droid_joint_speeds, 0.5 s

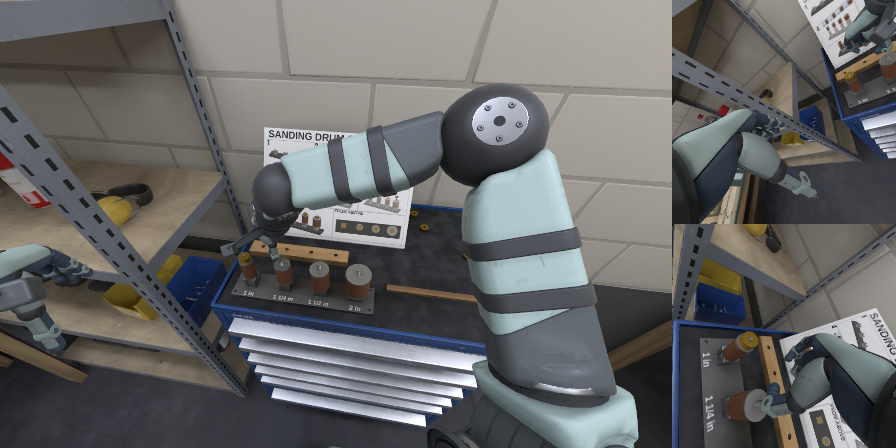R joints 137 13 55 104 52 -2 -5, 528 -44 134, 0 0 -100, 99 10 0, 23, tips 13 15 91, 14 64 92, 5 37 61, -9 34 55. L joints 169 45 60 126 73 -23 -12, 399 199 272, 1 -1 -100, -100 0 -1, 81, tips 13 10 103, 18 -89 104, 3 -89 105, -11 -90 102. Torso joints 770. Base. Camera 130 -31 549, 67 -29 -68, -39 -92 0

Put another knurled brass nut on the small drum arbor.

[0.23, 0.66, -0.29, 0.51, -0.04, 0.17, -0.26, 0.72, 0.000, 0.000, 0.000, 0.000, 0.000, 0.000, 0.000, 0.000, 0.000, 0.000, 0.000, 0.000, 0.00, 0.00, 0.00, 0.00, 0.00, 0.00, 0.00, 0.00, 0.000, 0.000, 0.000, 0.000, 0.000, 0.000, 0.000, 0.000, 0.000, 0.000, 0.000, 0.000, 0.000, 0.000, 0.000, 0.000]
